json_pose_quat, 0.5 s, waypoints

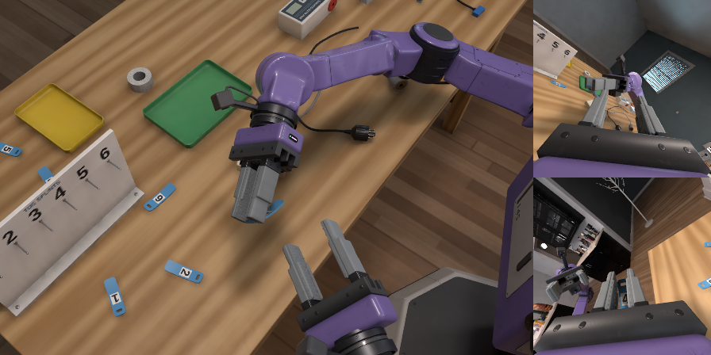R 545 184 1031, -6 97 -24, 78 -10 -61, 19. L 447 227 1083, 63 -78 2, -64 -50 59, 48. Base. Camera 412 506 1669, 17 -51 -85, -95 -31 0
{"right": {"position": [0.545, 0.184, 1.031], "rotation": [0.564, -0.701, -0.360, -0.246], "gripper": 0.019}, "left": {"position": [0.447, 0.227, 1.083], "rotation": [0.492, 0.695, -0.093, 0.516], "gripper": 0.048}, "base": [0.000, 0.000, 0.000]}

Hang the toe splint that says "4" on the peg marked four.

{"right": {"position": [0.519, 0.202, 1.085], "rotation": [0.705, -0.577, -0.369, -0.183], "gripper": 0.000}, "left": {"position": [0.451, 0.218, 1.065], "rotation": [0.529, 0.683, -0.071, 0.499]}}
